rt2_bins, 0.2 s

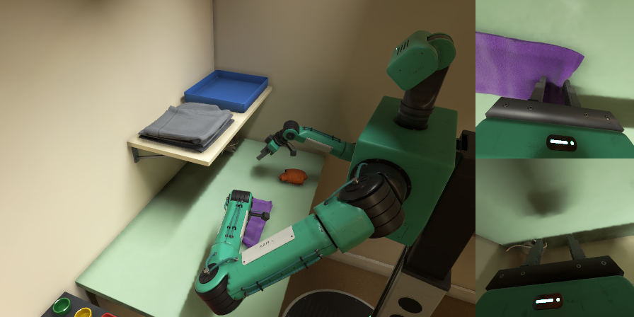R 621 -311 113, 61 11 -79, -17 99 1, 50. L 475 116 16, 2 -10 -99, -19 98 -10, 36. Base. Camera 63 836 953, 43 -71 -56, -85 -53 2

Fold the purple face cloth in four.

0 128 128 128 128 128 128 139 128 128 128 129 129 128 184 128 128 128
